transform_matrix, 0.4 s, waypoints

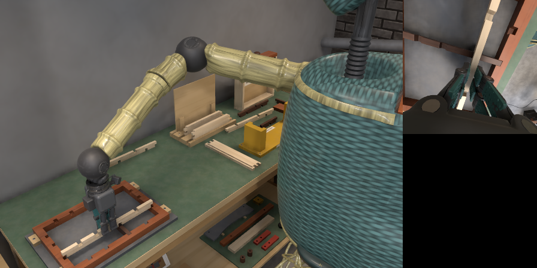R 627 313 62, -1 0 -100, -97 26 1, 11. Base. Camera -78 879 876, 46 -73 -51, -85 -52 -2
matrix: -0.260 -0.966 -0.007 0.627 -0.966 0.260 -0.003 0.313 0.005 0.006 -1.000 0.062; gripper: 0.011
base: 0.000 0.000 0.000

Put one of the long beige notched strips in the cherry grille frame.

matrix: -0.257 -0.966 -0.002 0.624 -0.966 0.257 -0.005 0.313 0.005 0.000 -1.000 0.056; gripper: 0.000
